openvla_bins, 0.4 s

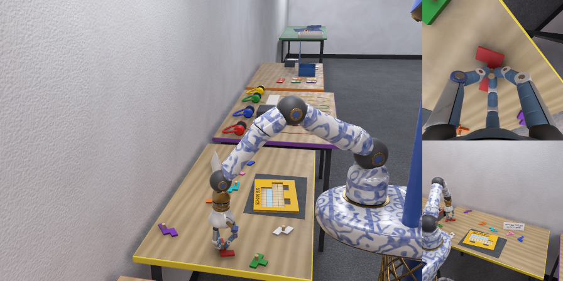R 38 368 1453, 2 93 36, -100 1 4, 5, tips 0 -13 146, 8 5 145, -8 5 145. Base. Camera 899, -3 -93 -36

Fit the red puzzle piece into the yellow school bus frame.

129 114 124 128 126 127 0 128 128 128 128 128 128 128 128 128 128 128 128
